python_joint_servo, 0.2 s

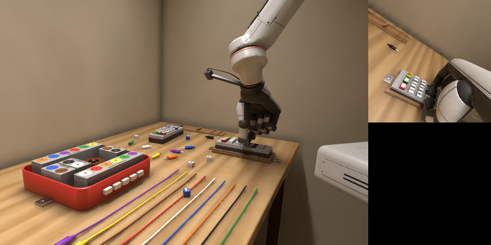R joints -41 16 130 -64 55 119, 451 180 42, -2 5 -100, 59 -80 -5, 0, tips 24 50 156, 26 78 157, 9 64 89, -14 60 79, -31 60 73. Torso joints 493. Base. Camera -249 635 281, 92 -32 -21, -32 -95 3
arm.servo_j([-0.714, 0.287, 2.272, -1.115, 0.965, 2.077])
arm.gripper.move(0.000)
arm.move_thumb(0.024, 0.050, 0.156)
arm.move_index(0.026, 0.078, 0.157)
arm.move_middle(0.009, 0.064, 0.089)
arm.move_ring(-0.014, 0.060, 0.079)
arm.move_little(-0.031, 0.060, 0.073)
torso.move(0.493)
base.move(0.000, 0.000, 0.000)

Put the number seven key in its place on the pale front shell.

arm.servo_j([-0.714, 0.289, 2.272, -1.116, 0.963, 2.079])
arm.move_thumb(0.024, 0.051, 0.155)
arm.move_index(0.026, 0.077, 0.157)
arm.move_ring(-0.014, 0.061, 0.079)
